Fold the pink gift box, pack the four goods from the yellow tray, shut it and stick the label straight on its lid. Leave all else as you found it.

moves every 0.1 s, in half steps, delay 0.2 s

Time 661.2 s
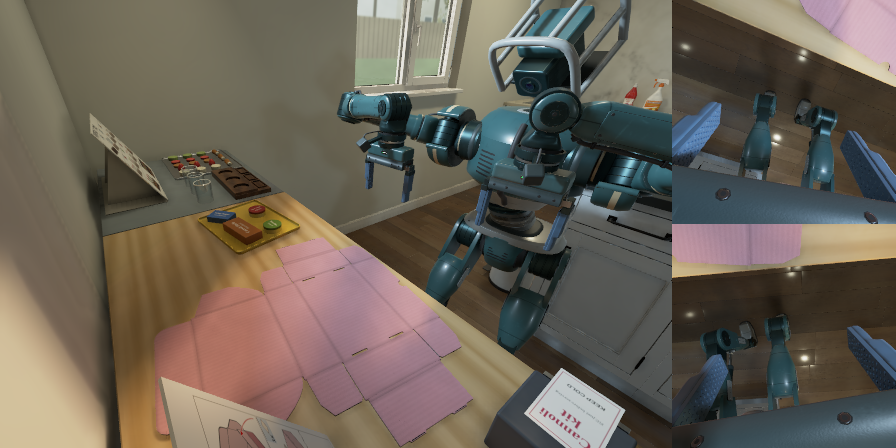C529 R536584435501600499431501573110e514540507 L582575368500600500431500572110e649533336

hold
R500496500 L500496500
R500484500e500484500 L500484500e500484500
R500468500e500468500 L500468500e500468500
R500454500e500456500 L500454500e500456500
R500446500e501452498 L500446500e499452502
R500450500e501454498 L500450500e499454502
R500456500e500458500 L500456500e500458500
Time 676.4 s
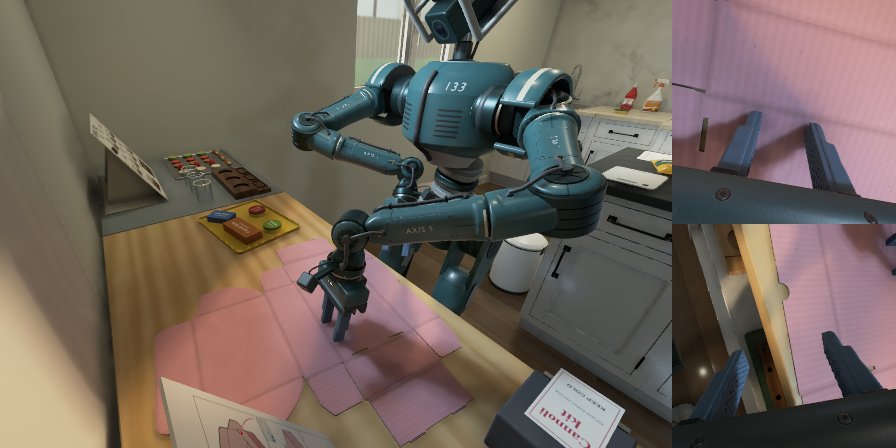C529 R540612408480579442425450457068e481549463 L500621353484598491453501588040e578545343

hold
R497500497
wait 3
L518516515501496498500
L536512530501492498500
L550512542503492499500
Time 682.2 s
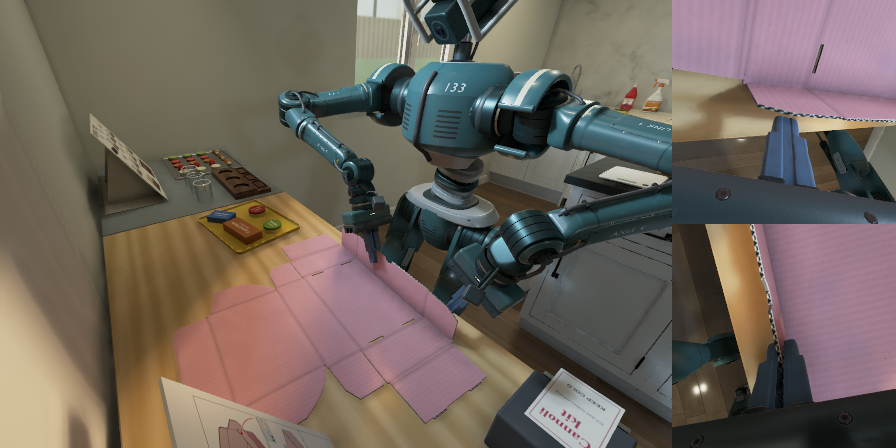C529 R526613400521591464414500448003e471537476 L557609354480593532451463579000e640535343

L420502502e427508479
L424500527e429508484
L439500550e446510490
L456500567500500500500
L484500577
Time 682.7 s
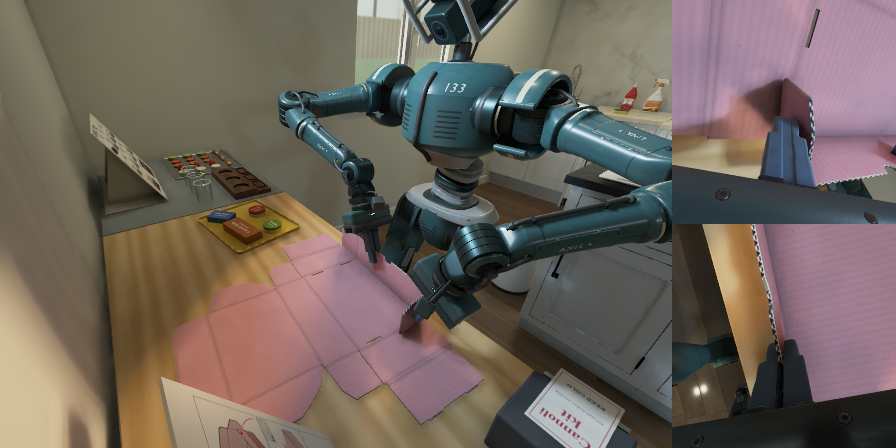C529 R526613399521591464414500449003e472537475 L539612354481593532451463579000e622538338

L505500579
L515498557
L514490526500500500510
L508458495502500501506
L501428470502500501512
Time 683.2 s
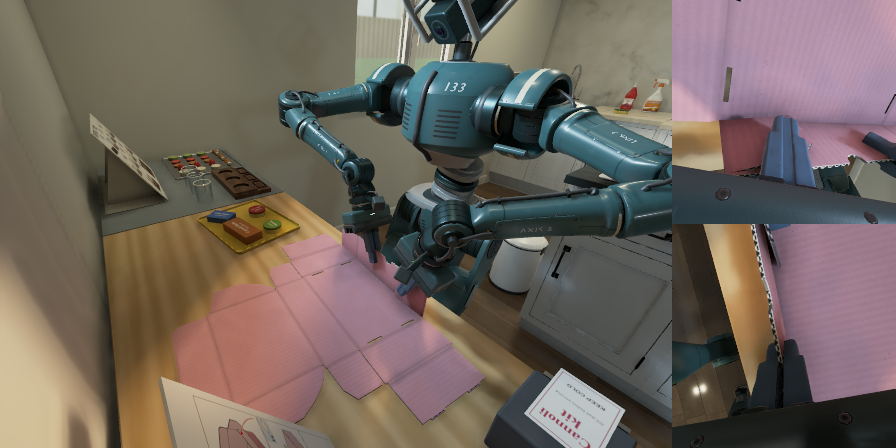C529 R526613400521591464414499448003e472537475 L537611371480593531451463579000e617540337

L485430439500498504500
L470456416501494509516
R497506503499500497500 L459484404501490513500
R496502505497498497500 L456498400501490515514
R498496506493498495500 L454506401501490515500e482504497
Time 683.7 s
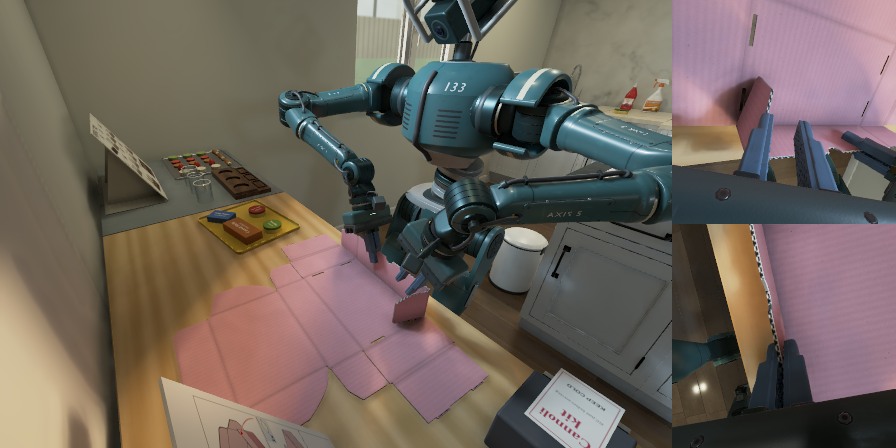C529 R526613400522591464415500448003e472537475 L534598358475592531451460577023e621536337

R500490506491496495500 L454506401501490515513e474504496
R500488506493496495500 L454508400501490515500e471508498
R500488504493496495500 L455516404501490515505
R500488504494494493500 L457540420500492511500
R500488506492494493500 L461560438498496506500
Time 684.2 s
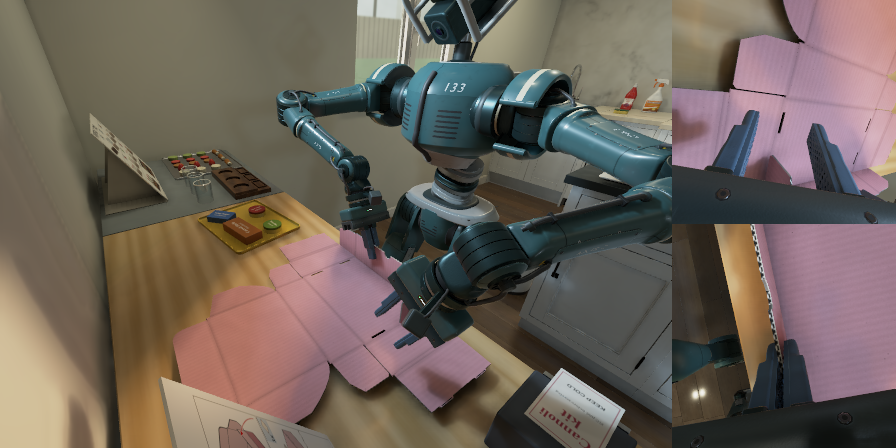C529 R526611401525589461416499446003e470537479 L522599332460587529450453573048e616538337

L474546467499498504500
L490520488
R502500501
L502502501
hold
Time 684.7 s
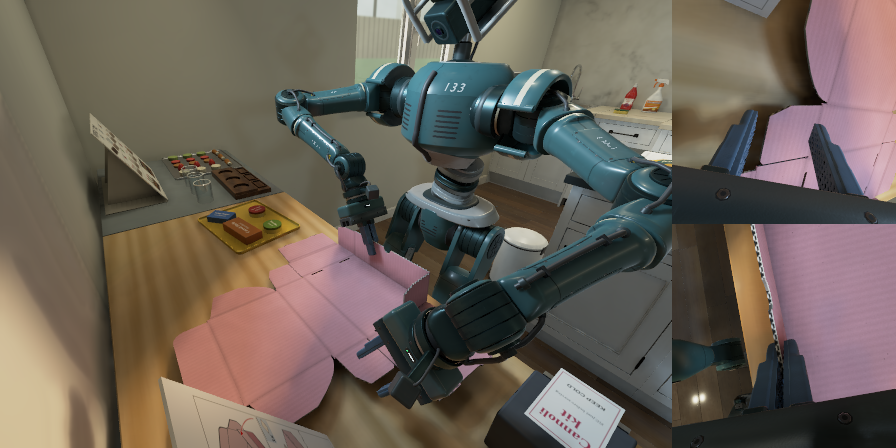C529 R526609402528586458418499443003e469537483 L516608321455585528450450571048e606544337

hold
hold
R504502501
hold
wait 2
L499514504
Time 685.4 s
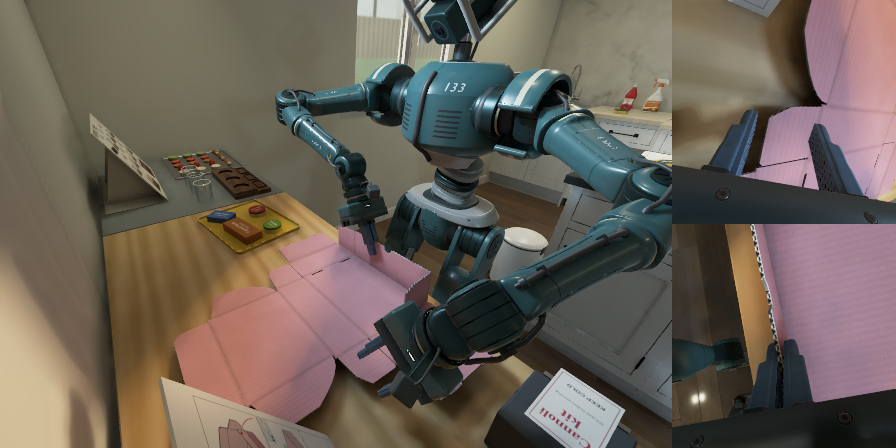C529 R526609402528586458418499443003e469537483 L516608321456585528450451571048e606544337

L497526507
L495530513
L492524516
L488516521
L485504522499500497489
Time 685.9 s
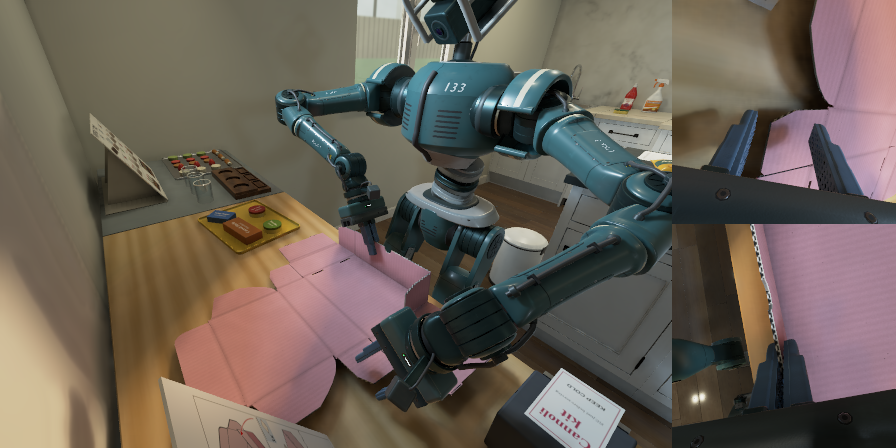C529 R526609402528586458418499443003e469537483 L515613323456585528450451571048e605545337

L489484517490502488500
R501504498501500498500 L495470509481504476480e470462495
R503510497504498501500 L495470513478506468500
R505516493509498505500 L490480520479506466487
R507520494511498506500 L486490525480506467500
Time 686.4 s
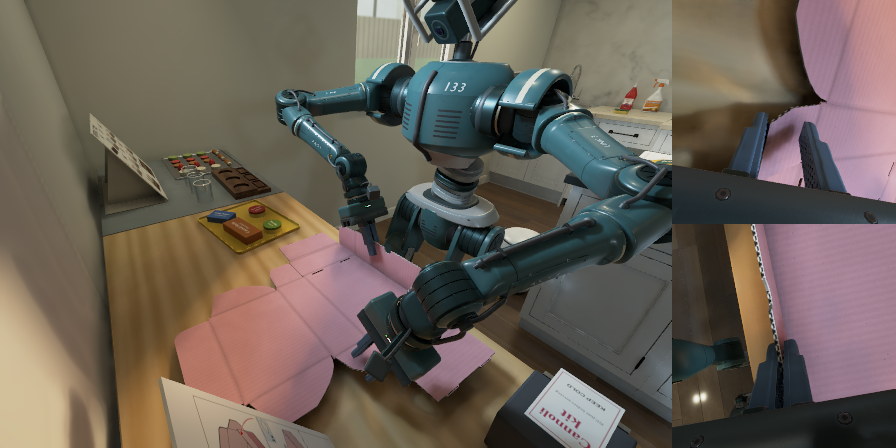C529 R526609402528587459417500444003e469537483 L513611327466592521446463576028e602543337

R504518495511498506500 L483496528480504467487
R503514499507498503500 L482496530478502468500
R503508499 L482494530479500471491
L489500517486500480500
L495504502
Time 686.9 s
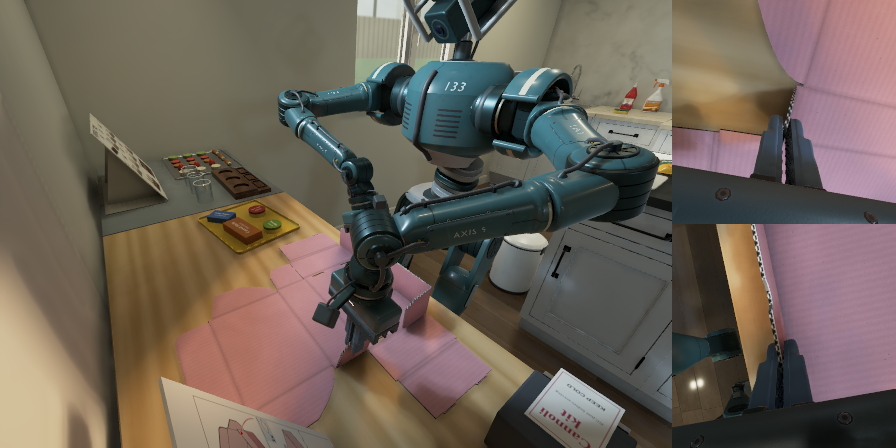C529 R527613401523591465417499444003e471536476 L509608334494600504443493582004e586537339

hold
hold
L513498505493500508506
L525490514487500517500
L533484521485500522500e568478479
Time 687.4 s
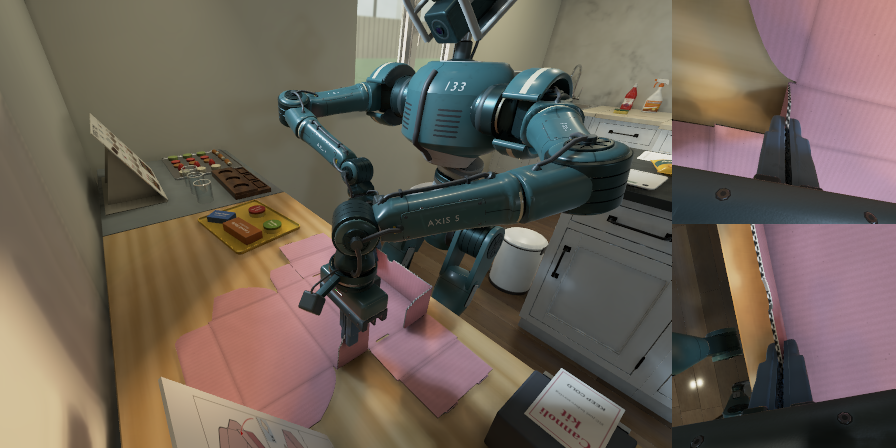C529 R527613401523591465418499443003e471536476 L508608336500600499443500582002e580536341

R500508500502502501500e502496494 L535486526488500521500e567484482
L536492529490500520500
L537496531490502520506
L539502532490504520500
L539506532490502520500
